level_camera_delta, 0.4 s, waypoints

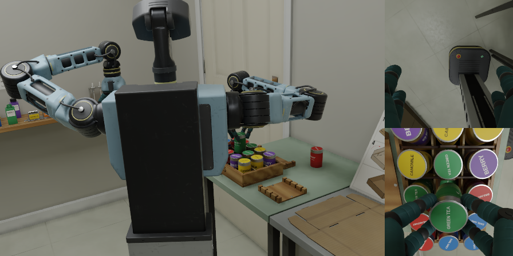R 155 508 1411, -1 100 0, -89 -1 -46, 28, tips 19 -22 130, 19 22 130, -19 22 130, -19 -23 131. L -295 356 1315, 0 100 0, 100 0 -4, 112, tips 19 66 131, 19 -66 131, -19 -66 131, -19 66 131. Base. Camera 649, -2 31 95, 100 7 0

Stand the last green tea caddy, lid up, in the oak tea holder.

R500545501501501499484t500506499i501491497m500490497r500510498 L500500500 B500500500
